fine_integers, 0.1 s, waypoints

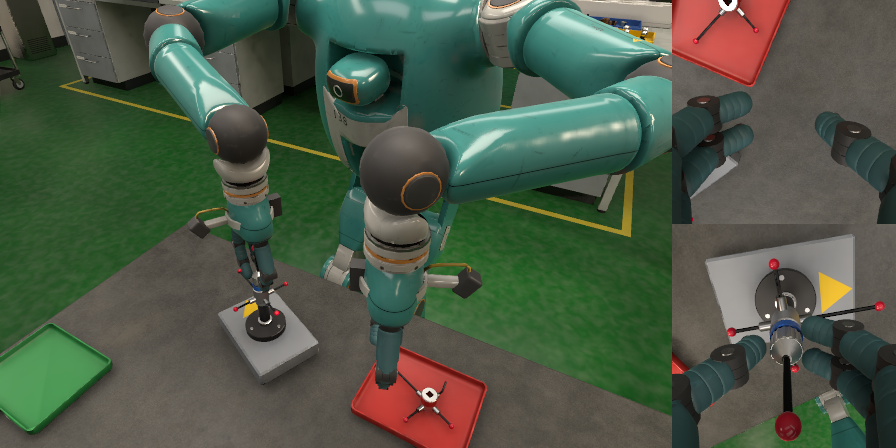R 504 58 152, 0 0 -100, -40 -92 0, 22, tips 0 -20 145, 12 19 147, -12 19 147. L 550 311 204, 1 0 -100, 87 49 1, 39, tips 0 29 146, 12 -28 147, -12 -27 146. Base. Camera 831 455 613, -64 -49 -59, -60 80 -1
50392,5798,15202,-30760,6344,-14,2206,0,-2010,14547,1151,1895,14689,-1151,1917,14696,54959,31118,20363,15817,27078,83,3916,0,2866,14556,1152,-2782,14668,-1152,-2736,14647,0,0,0

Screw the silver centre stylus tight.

50251,5819,15202,-30416,-7840,1,2229,0,-2022,14545,1152,1907,14684,-1151,1849,14689,54891,31099,20411,15853,27145,146,3884,0,2849,14548,1152,-2794,14661,-1151,-2728,14639,3,-6,0
